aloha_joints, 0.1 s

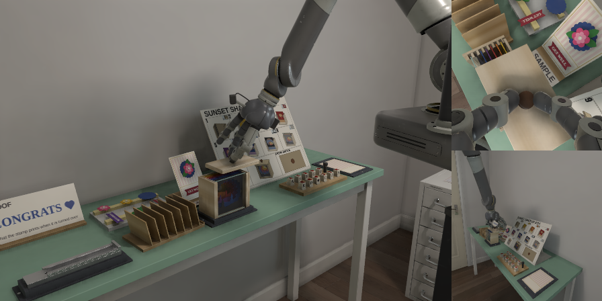R joints -32 31 10 125 98 13 -49, 437 418 175, 17 49 -85, 96 -26 4, 14, tips 0 -21 176, 30 95 176, 0 17 178, -30 95 176. Torso joints 830. Camera -643 906 538, 88 -38 -29, -39 -92 -1
[-0.552, 0.535, 0.173, 2.174, 1.715, 0.227, -0.853, 0.09, 0.000, -0.021, 0.176, 0.030, 0.095, 0.176, 0.000, 0.017, 0.178, -0.030, 0.095, 0.176, 0.830]

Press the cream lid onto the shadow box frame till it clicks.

[-0.565, 0.542, 0.167, 2.168, 1.741, 0.233, -0.878, 0.00, 0.000, -0.012, 0.172, 0.030, 0.095, 0.176, 0.000, 0.003, 0.172, -0.030, 0.095, 0.176, 0.830]
